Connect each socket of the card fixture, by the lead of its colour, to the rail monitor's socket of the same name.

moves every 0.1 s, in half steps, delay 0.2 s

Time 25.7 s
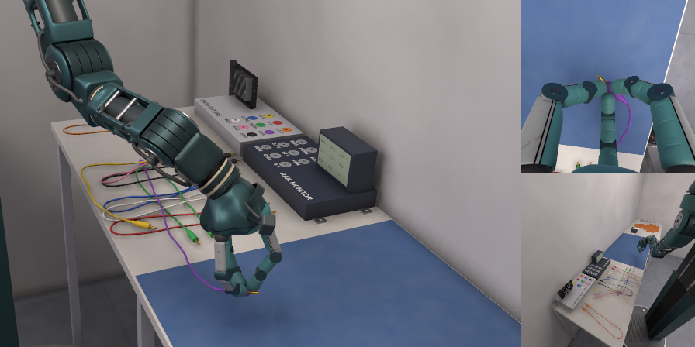C527 R502648450518597483402518497007t500489649i511506649m490506649e432590509

R498474506497500498500t501505497i482489487m515499492
R493456510496500495500t501504497i482489487m515500492
R491440513496500495500t501504497m515500492
R489428517494500494500t500508496i486492492m514492491
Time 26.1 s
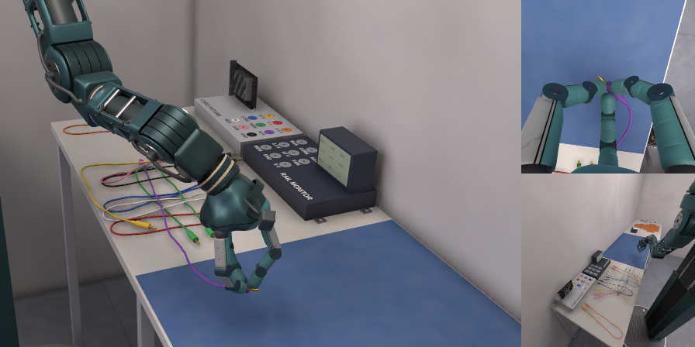C527 R502644451519596481402519496007t500489649i511506649m490506649e430592512

R490416520494500491500
R489408521492500490500
R488402523492500490500t500503498
R488400526492498490500
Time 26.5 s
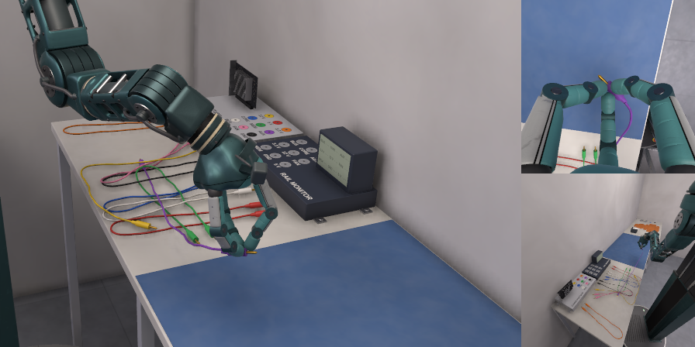C527 R500628454525594477403525495003t500494646i511506649m490505649e427596516

R486400529492498490500
R485400531492500490500
R484402532494500491500
R484402532495500490500
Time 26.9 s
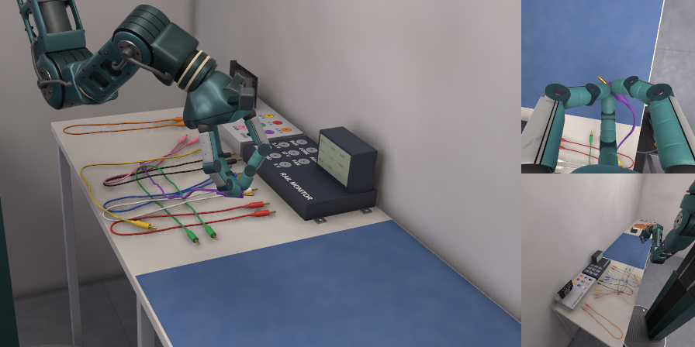C527 R497609459532591472405531493003t500494646i511506649m490506649e426597517

R483402534493500488500
R484400532492498490500
R487400527492498490500
R491400521494500491500
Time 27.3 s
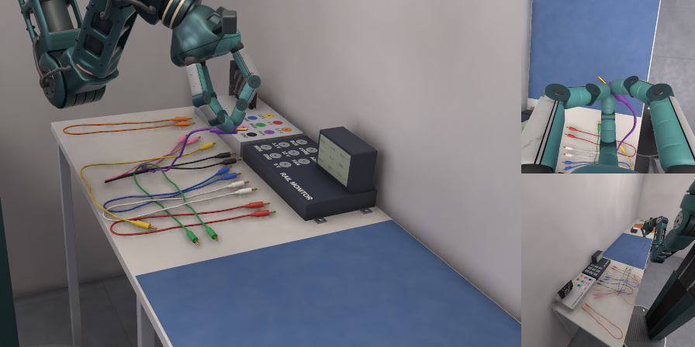C527 R494588466539586467408538492003t500494646i511506649m490506649e427596516

R495402511494500491500
R500408504494500491500
R501420498495500492500
R502434494496500495500
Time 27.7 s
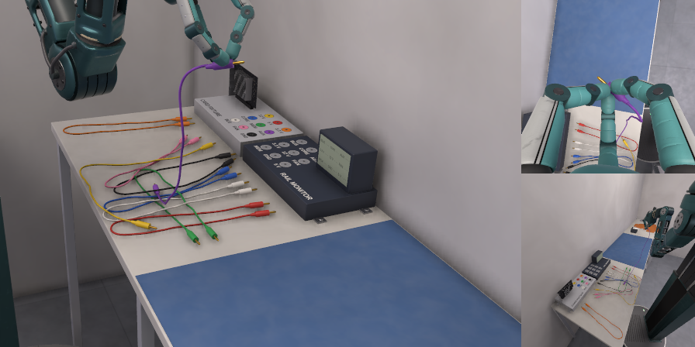C527 R492563471546580462411545488003t500494646i511506649m490506649e436586506

R502446494496500495500
R502464497
hold
hold
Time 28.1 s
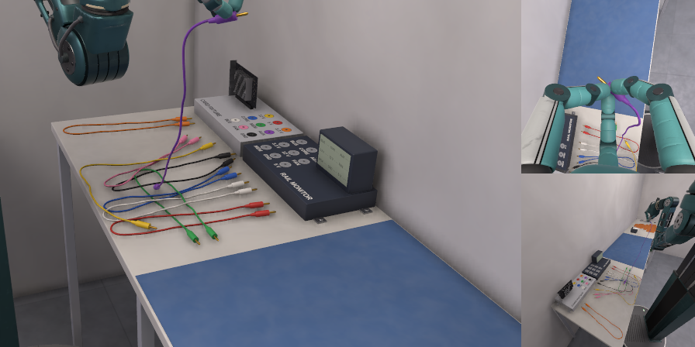C527 R492551470549577460413548487003t500494646i511506649m490506649e440580501

R500500500
hold
hold
hold
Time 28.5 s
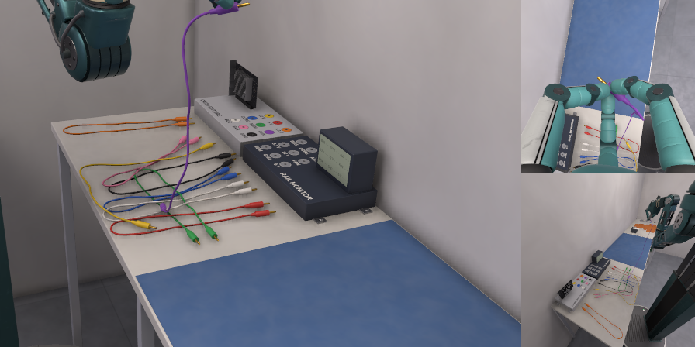C527 R492549470549577459413548487003t500494646i511506649m490506649e441578500

hold
hold
hold
hold
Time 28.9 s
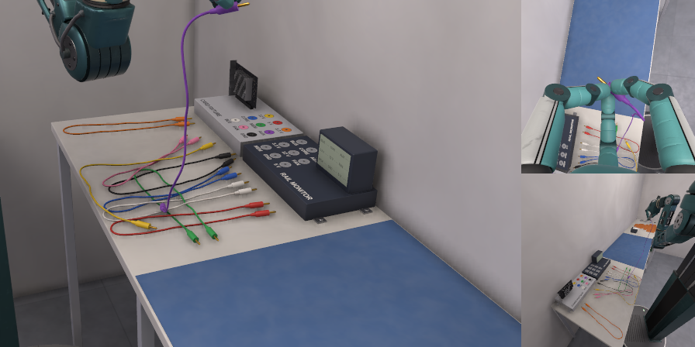C527 R492549470549577459413548487003t500494646i511506649m490506649e440578500

hold
hold
hold
hold
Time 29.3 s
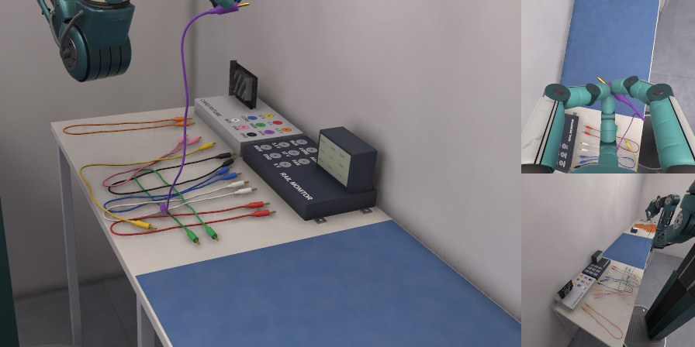C527 R492549470549577459413548487003t500494646i511506649m490506649e440578500

hold
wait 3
R506492487497498501500
R513482473494498498500t500499500i489494493m510494493
R516474460492500497500t500497502i492495495m508495495
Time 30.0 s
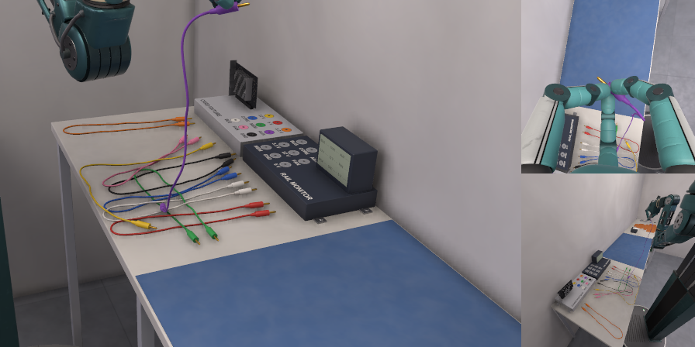C527 R492549469549577459413548487003t500494646i511506649m490506649e440578500

R520468451491500496500t500496502i493496496m506496496
R526462441488498497500t500496502i495497497m505497497
R531464434488498497500m504498497
R540488428489496498500i496498498m504498498
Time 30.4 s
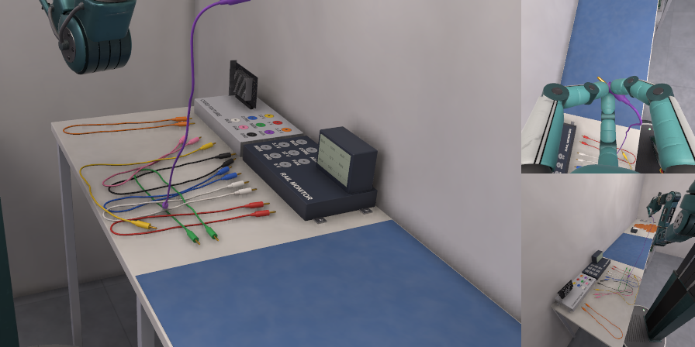C527 R497542458551573454414549482006t500490648i511506649m490506649e442572495

R547524428494496501500t500498501m503498498
R545570453503494509500i497498498
R535608487511492517500
R521602509510494514500m503498498
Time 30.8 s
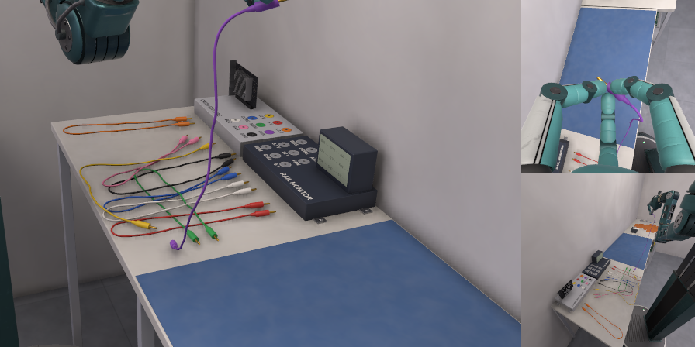C527 R505544445551572453414547479007t500488649i511506649m490506649e442569493

R508554510506498506500
Rm502499499
Ri498499499
hold
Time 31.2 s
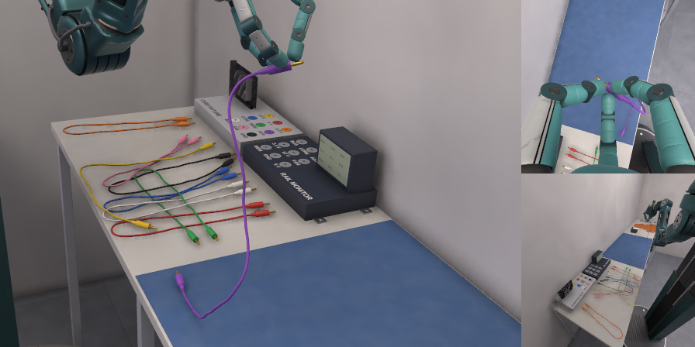C527 R509560446547579459412541478008t500488649i511506649m490506649e441574497

hold
hold
hold
R505538510506498506500
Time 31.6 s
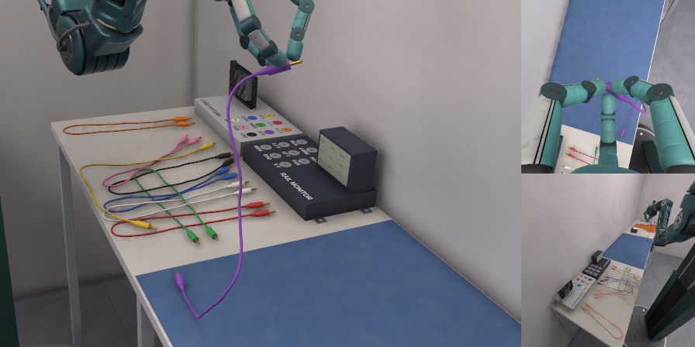C527 R509560445547579459412542478008t500488649i511506649m490506649e441574497

R509578520511496512500
R509606534514494516500
R507614545514492516500
R502618556512492518500
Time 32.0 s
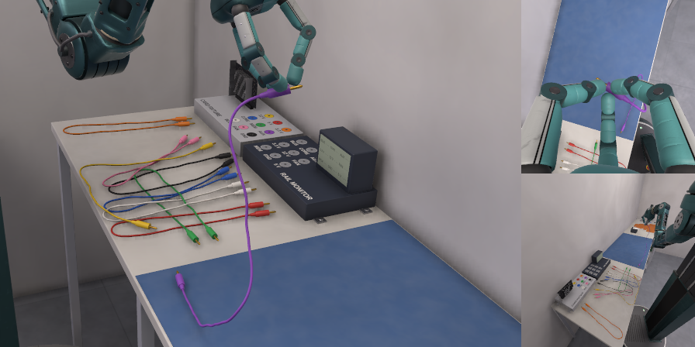C527 R510571448543583465410538479008t500488649i511506649m490506649e440577499

R497614563512494518500
R494612568515494517500
R495610571515494517500
R495608573514494519500
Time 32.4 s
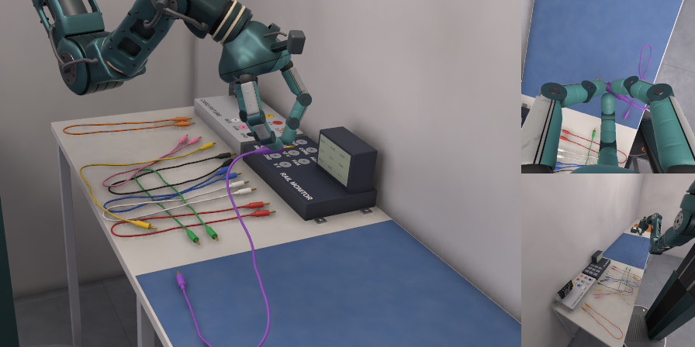C527 R510600463532592477406527477008t500488649i511506649m490506649e436589511

R498604577512494518500
R502600582512492518500
R503596588511494517500
R503592595511494517500
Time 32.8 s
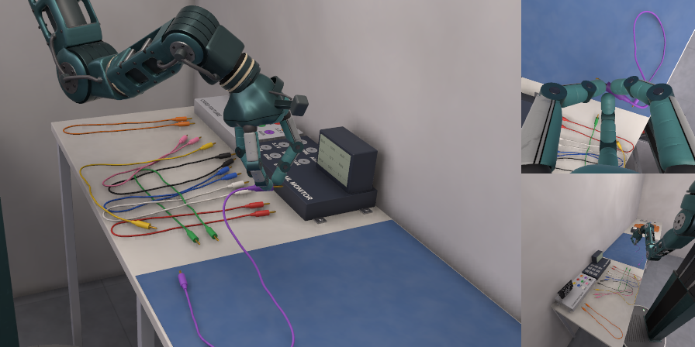C527 R509620478522597486405518475008t500488649i511506649m490506649e434594519

R505588599511494517500
R508582598509496515500
R507578595509496515500
R507572588508496513500
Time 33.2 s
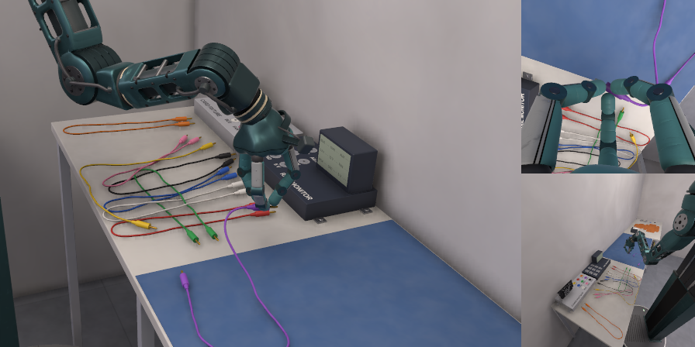C527 R510642501508600495404506472008t500488649i511506649m490506649e432599530

R510564580506496509500
R516556567506498506500
R519550555
R519542544502500501500
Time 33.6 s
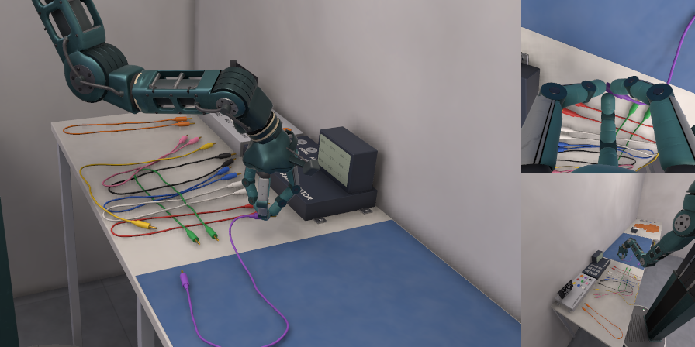C527 R512657519500600500405500469008t500488649i511506649m490506649e433599536

R519534534
R513528520
R505522508t500499501
R501512503t500497501i501500500m499500500
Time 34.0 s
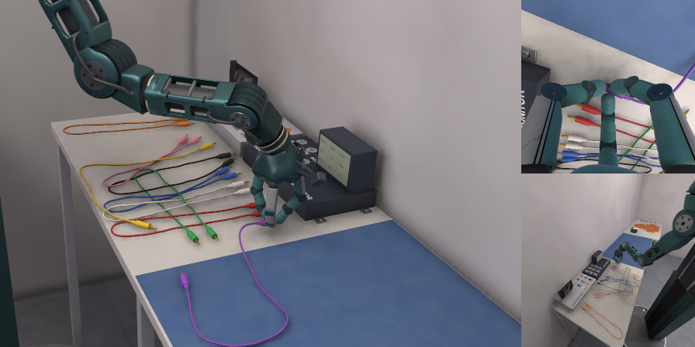C527 R516664526499600501405499469008t500488649i511506649m490506649e436598538

Rt500493503i505503502m494503502
Rt500491503i509505503m491505503
Rt500492502m492505503
hold
